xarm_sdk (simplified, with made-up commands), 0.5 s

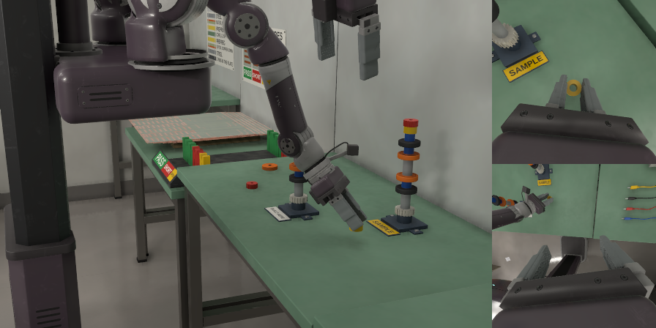R 324 -257 438, 23 23 -95, 17 -97 -20, 94. L 513 -6 54, 47 -44 -76, -69 -72 -1, 28. Base. Camera -171 -1098 543, 35 90 -27, 93 -36 -1
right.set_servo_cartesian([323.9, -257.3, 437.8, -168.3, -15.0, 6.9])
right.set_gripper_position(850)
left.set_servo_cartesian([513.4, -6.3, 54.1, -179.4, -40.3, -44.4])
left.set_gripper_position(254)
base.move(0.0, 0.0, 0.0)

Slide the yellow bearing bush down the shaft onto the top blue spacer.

right.set_servo_cartesian([323.6, -257.1, 438.0, -168.4, -15.1, 6.9])
left.set_servo_cartesian([475.8, 56.1, 149.2, -179.1, -40.3, -41.6])
left.set_gripper_position(0)
base.move(0.0, 0.1, 0.0)
